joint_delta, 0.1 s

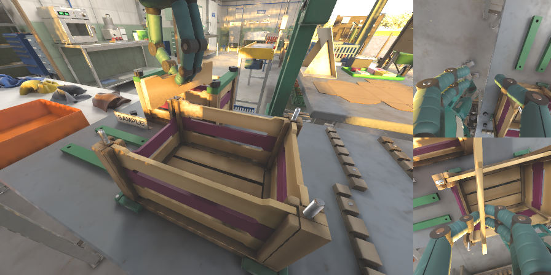R joints 99 27 -69 83 -87 99 25, 449 16 234, -7 -8 -99, -62 -78 10, 1, tips 0 -10 144, 12 9 146, -12 9 146. L joints 101 106 -87 138 -78 78 31, 299 329 252, 0 0 -100, 93 -36 0, 39, tips 0 29 145, 12 -27 146, -12 -28 147. Torso joints 471. Base. Head -5 38. Camera 194 -8 294, 78 -7 -62, -9 -100 0

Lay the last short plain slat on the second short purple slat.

R527418491426493497441499t500528483i500477488m500478488 L500500500500500500500501t500500500i500500500m500500500 B500500500 E500500
